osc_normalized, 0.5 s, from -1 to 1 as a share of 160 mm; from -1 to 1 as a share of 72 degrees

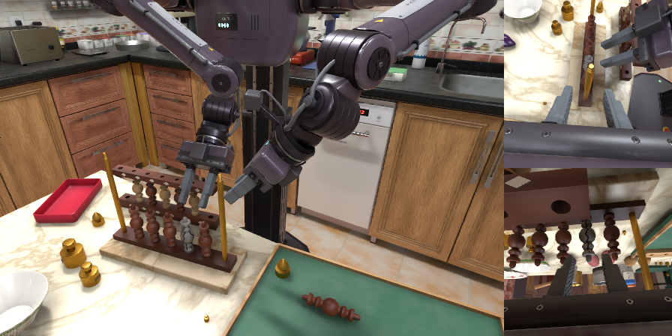R 487 38 135, 71 0 -71, -1 100 0, 36. L 525 157 214, 1 -67 -74, -100 -1 0, 40. Base. Camera 948 348 512, -82 -32 -48, -36 93 -1

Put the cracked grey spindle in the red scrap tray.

[0.128, 0.005, -0.117, 0.000, 0.000, 0.000, 0.34, 0.001, -0.091, -0.051, 0.000, 0.000, 0.000, 0.26, 0.000, 0.000, 0.000]
